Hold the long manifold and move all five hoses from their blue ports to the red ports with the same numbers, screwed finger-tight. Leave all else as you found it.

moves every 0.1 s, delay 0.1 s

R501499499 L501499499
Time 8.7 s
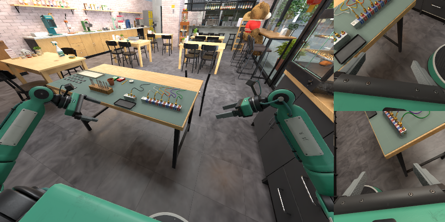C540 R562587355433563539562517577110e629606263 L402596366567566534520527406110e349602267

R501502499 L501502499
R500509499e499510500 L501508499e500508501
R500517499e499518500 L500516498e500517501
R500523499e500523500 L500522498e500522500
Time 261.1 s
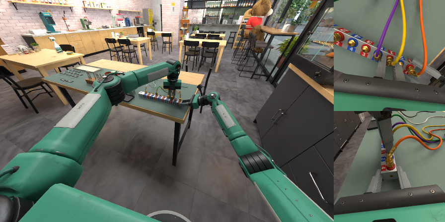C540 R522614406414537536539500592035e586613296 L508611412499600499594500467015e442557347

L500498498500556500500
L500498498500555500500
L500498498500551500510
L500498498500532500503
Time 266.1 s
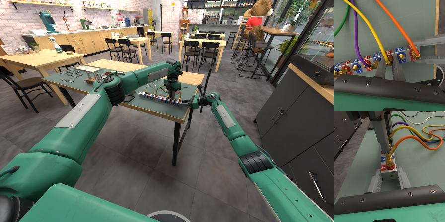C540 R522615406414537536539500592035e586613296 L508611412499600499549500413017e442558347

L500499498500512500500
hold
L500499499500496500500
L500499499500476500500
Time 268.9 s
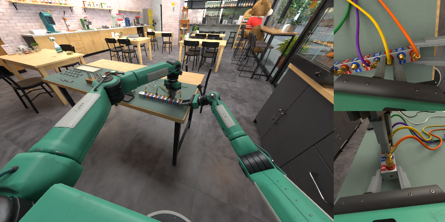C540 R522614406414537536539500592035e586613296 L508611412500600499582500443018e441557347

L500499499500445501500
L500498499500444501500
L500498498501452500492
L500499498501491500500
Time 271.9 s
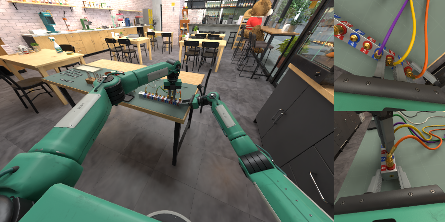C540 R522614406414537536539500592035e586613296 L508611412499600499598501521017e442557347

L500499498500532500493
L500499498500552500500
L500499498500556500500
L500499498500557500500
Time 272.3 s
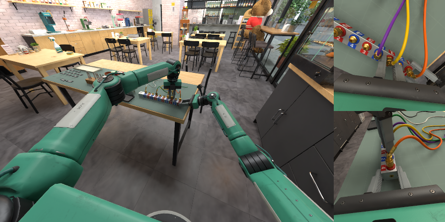C540 R522614406414537536539500592035e586613296 L508611412499600499597500477015e442557347

L500498498500556500500
L500498498500555500500
L500498498500552500510
L500498498500533500503
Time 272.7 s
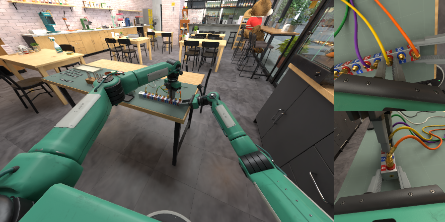C540 R522614406414537536539500592035e586613296 L508611412499600499548500412015e441558347

hold
hold
L500499499500496500500
L500499499500477500500
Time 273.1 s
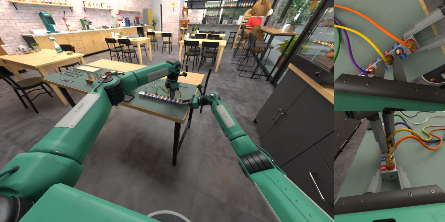C540 R522614406414537536539500592035e586613296 L508611412499600499531499405018e441558347

L500499499500456500500
L500499499500446500500
L500499499500447500500
L500499499500459500500
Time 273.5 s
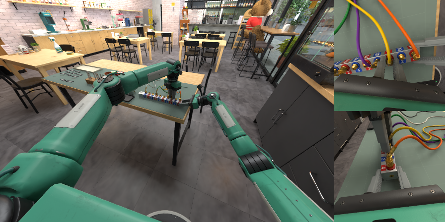C540 R522614406414537536539500592035e586613296 L508611412499600499581500442018e442558347

L500499498500473500500
L500499498501480500500
L500499499501482500500e505497501
L500499499500482500500
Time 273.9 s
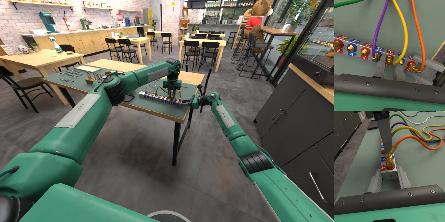C540 R522614406414537536539500592035e586613296 L508611412500600499598500480018e441557347

L500498499500480500500
L500499499500467500500
L500499499500460501492
L500499498500492501500
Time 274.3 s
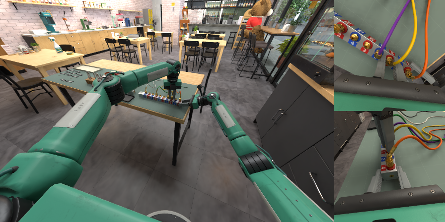C540 R522615406414537536539500592035e586613296 L508611412500600499598501521016e442557347

L500499498500532500500
L500499498500552500500
L500499498500556500493
L500499498500556500500
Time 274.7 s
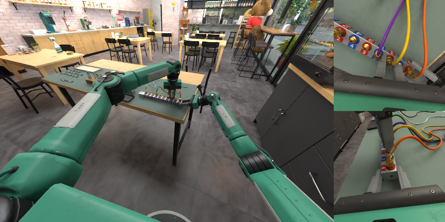C540 R522615406414537536539500592035e586613296 L508611412499600499597501477015e442557347

L500499498499556500500
L500499498499556500500
L500499498500551500510
L500499498500532500503
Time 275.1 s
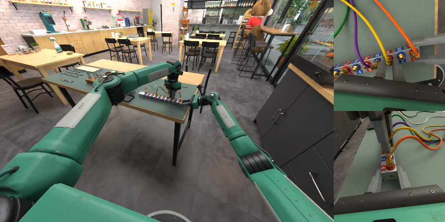C540 R522615406414537536539500592035e586613296 L508611412499600499548500412015e442557347

hold
hold
L500499499500496500500
L500499499500477500500
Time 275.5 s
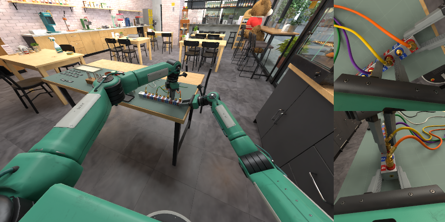C540 R522615406414537536539500592035e586613296 L508611412499600499531499405025e442557347

L500499499500456500500
L500498499500446500500
L500498499500445500500
L500499498501444500500
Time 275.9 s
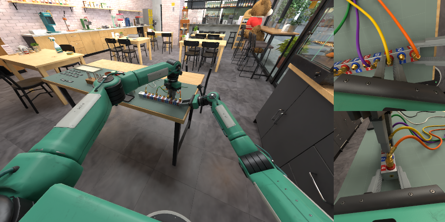C540 R522615406414537536539500592035e586613296 L508611412499600498582500442018e442557347

L500499498501444500500
L500499499500444500500
L500499499500451500492
L500499498500491500500
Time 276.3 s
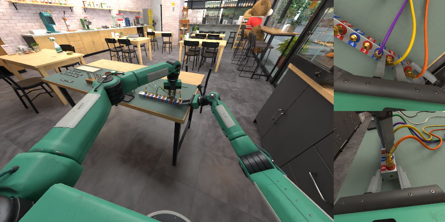C540 R522615406414537536539500592035e586613296 L508611412500600499598501521017e442557347

L500499499500533500500
L500499499500552500500
L500499499500555500493
L500499499500555500500
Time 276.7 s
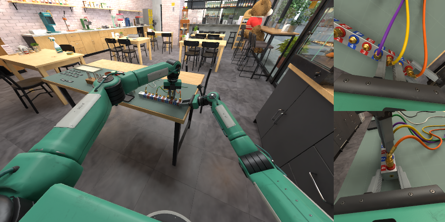C540 R522615406414537536539500592035e586613296 L508611412499600499597500476015e442558347

L500499499500556500500
L500499498500556500500
L500499498500552500510
L500499499500532500503
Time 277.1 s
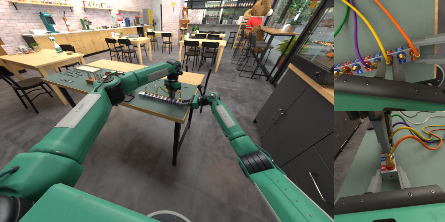C540 R522615406414537536539500592035e586613296 L508611412499600499548499412015e441558347

L500499499500484500500
hold
hold
hold
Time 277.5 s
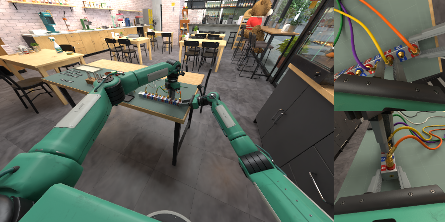C540 R522615406414537536539500592035e586613296 L508611412499600499552499415018e442558347

hold
L500499498500481500500
L500499498501461500500
L500499499501454500500
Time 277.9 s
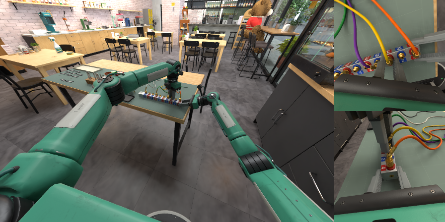C540 R522615406414537536539500592035e586613296 L508611412499600499574500433018e441558347

L500499499500455500500
L500499499500454500500
L500499498500458500492
L500498498500474500500
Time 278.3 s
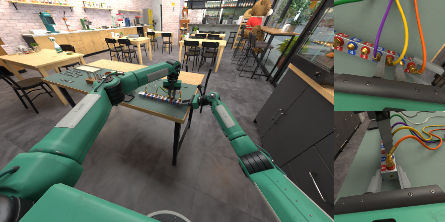C540 R522615406414537536539500592035e586613296 L508611412500600499600500493015e441558347

L500498499500494501493
L500498499500516501500
L500499499500533500500
L500499499500541500500
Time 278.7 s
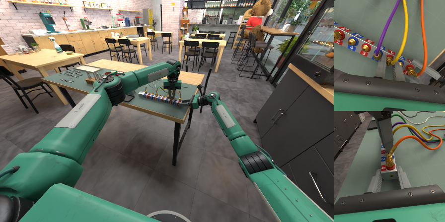C540 R522615406414537536539500592035e586613296 L508611412499600499597501477015e442558347

L500498499500542500500
L500499498500542500500
L500499498500542500500
L500499498500542500500
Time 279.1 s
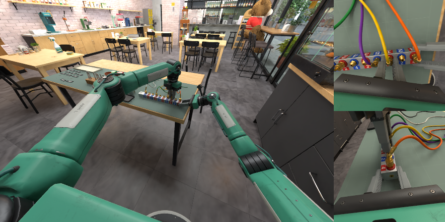C540 R522615406414537536539500592035e586613296 L508611412499600499565500424015e441558347

L500499499500539500500
L501499499500525500500
L502499499500509499500
hold
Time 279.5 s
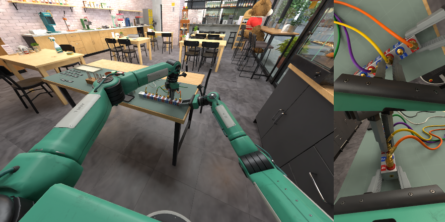C540 R522615406414537536539500592035e586613296 L508611412499600499532499405015e441558347

hold
L503499499500500500510
L504498500500500500503
hold
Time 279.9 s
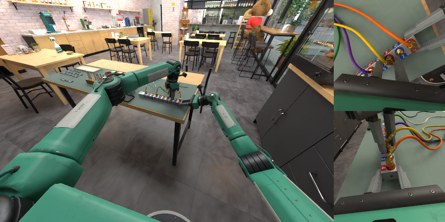C540 R522615406414537536539500592035e586613296 L509611412499600499532499405018e443558347

L500499498500496499500
L500499498501476500500
L500499499501456500500
L501499499500446500500
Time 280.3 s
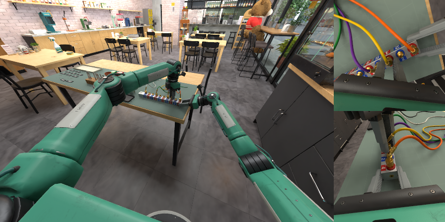C540 R522615406414537536539500592035e586613296 L509611412499600499562500421018e442558347

L500499498500445500500
L500499498501445500500
L500499498501444500500
L500499499500444500500
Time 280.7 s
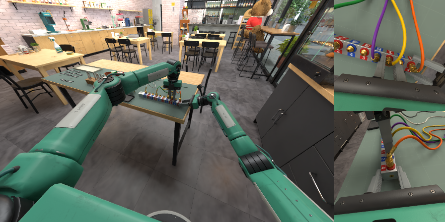C540 R522615406414537536539500592035e586613296 L508611412499600499600501493018e442558347

L500499499500452500492
L500499498500491500500
L501499498500533500493
L501499499500552500500
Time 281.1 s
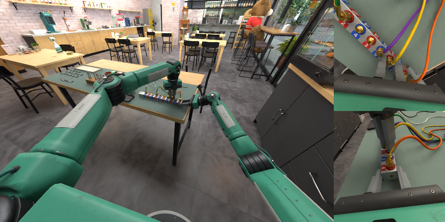C540 R522615406414537536539500592035e586613296 L508611412499600499600501509015e442558347

L501499499500553500500
L501499499500541500500
L501499498500527500500
L500499499500491500500
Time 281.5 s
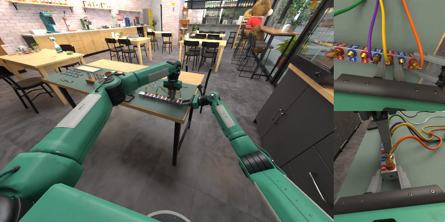C540 R522615406414537536539500592035e586613296 L508611412499600499587501451015e442558347

hold
hold
L500499498
hold
L500499498500507500500
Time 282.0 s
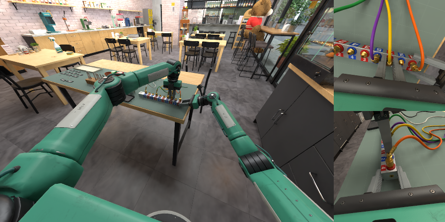C540 R522615406414537536539500592035e586613296 L508611412499600499594501466015e442558347

L500499498500524500500
L500499498500538500500
L500499499500543500500
L501499499500543500500
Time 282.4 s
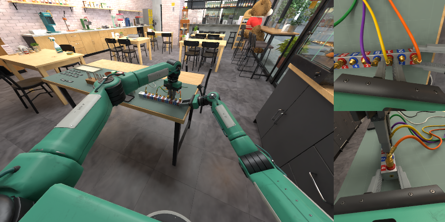C540 R522615406414537536539500592035e586613296 L508611412499600499568500427015e442558347

L501499499500544500500
L501499499500538499500
L502499499500520499500
hold
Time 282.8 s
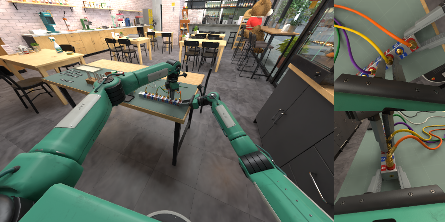C540 R522615406414537536539500592035e586613296 L508611412499600499525499403015e442558347

L502499499
hold
L500499499500500500500
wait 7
L500499499500500500510
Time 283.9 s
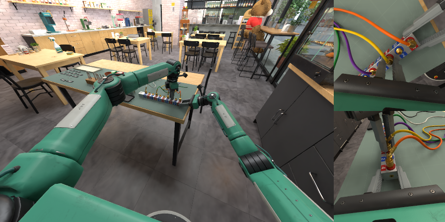C540 R522615406414537536539500592035e586613296 L508611412499600499524499403015e442558347

L500499499500500500503
hold
hold
hold
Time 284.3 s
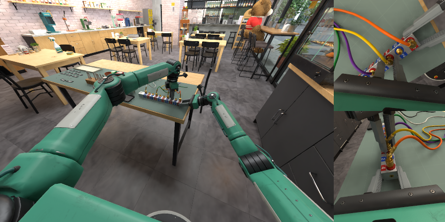C540 R522615406414537536539500592035e586613296 L508611412499600498524499403018e442558347

hold
L500499498500498500500
L501499498501485500500
L502499499501470500500
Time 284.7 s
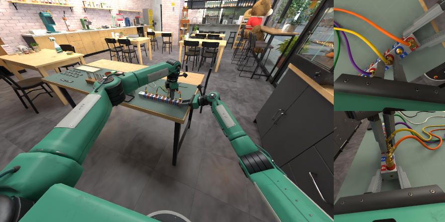C540 R522615406414537536539500592035e586613296 L508611412499600498528499404018e442558347

L501498499501462500500
L501498499500460500500
L500499499500459500500
L500499498501461500500
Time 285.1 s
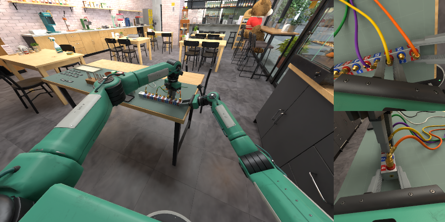C540 R522615406414537536539500592035e586613296 L508611412499600498575500434018e442558347

L498493492501475500500
L495487486
L489486489500498499500
L483488496499500499500
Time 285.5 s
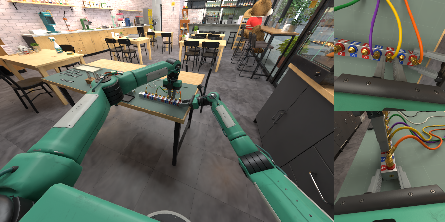C540 R522615406414537536539500592035e586613296 L507608408499600499591501460018e436557347

L482494502
L486499505
L492501503
hold
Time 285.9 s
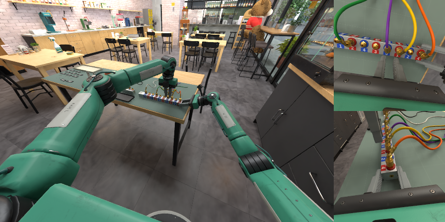C540 R522615406414537536539500592035e586613296 L500606410500600498592499460018e432556347

L500499499
hold
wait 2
L500504501501500500503
L501510504
